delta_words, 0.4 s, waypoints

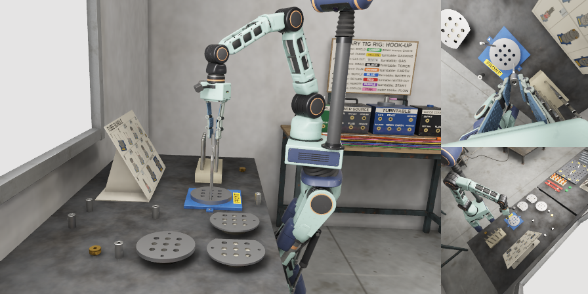R -12 273 1373, 0 100 1, -85 0 52, 21. Base. Camera 1360, 1 23 97, 100 -4 0

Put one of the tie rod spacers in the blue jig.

R left 3 down 110 near 4 close 21
